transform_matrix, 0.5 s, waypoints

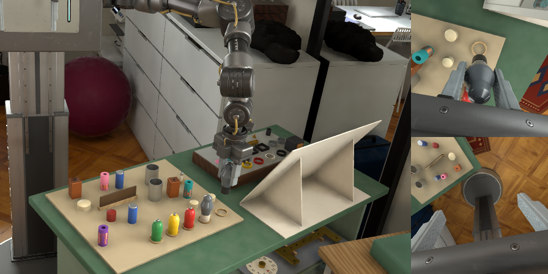R 383 -53 509, 0 0 -100, 0 -100 0, 110. L 560 463 133, 0 0 -100, 93 36 0, 39. Base. Camera 1734 -133 925, -82 36 -46, 34 93 12
right matrix: 1.000 0.001 -0.001 0.383 0.001 -1.000 0.000 -0.053 -0.001 0.000 -1.000 0.509; gripper: 0.110
left matrix: -0.362 0.932 0.001 0.560 0.932 0.362 0.003 0.463 0.002 0.002 -1.000 0.133; gripper: 0.039
base: 0.000 0.000 0.000

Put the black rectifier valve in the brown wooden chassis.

right matrix: 1.000 0.000 0.000 0.383 0.000 -1.000 0.000 -0.053 0.000 0.000 -1.000 0.509
left matrix: -0.362 0.932 -0.002 0.559 0.932 0.362 0.002 0.464 0.003 -0.001 -1.000 0.189; gripper: 0.029
